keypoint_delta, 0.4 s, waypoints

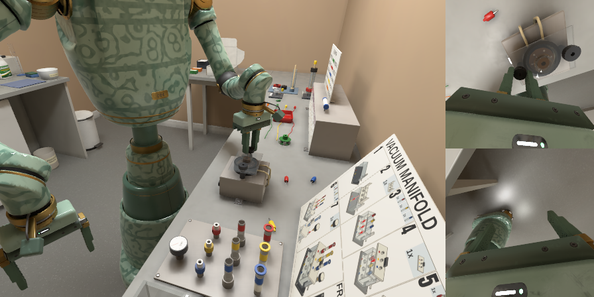R -326 445 320, 0 100 0, -71 0 -70, 110. L 92 366 670, 0 100 1, -81 0 -58, 25. Base. Camera 1282, 1 48 88, 100 -2 0

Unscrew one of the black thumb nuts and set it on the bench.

R501501499499499500499499500 L501500498536501485463501511 B500500500
